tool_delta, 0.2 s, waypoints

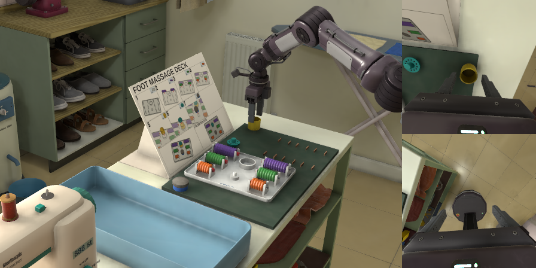R 759 761 1716, 0 100 0, 100 0 9, 110. L 232 834 1866, 1 100 0, 48 0 87, 60. Base. Camera 897, 2 44 90, 100 -5 0

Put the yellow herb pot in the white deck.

R500500500500500500500 L502500518500500500477 B501500499
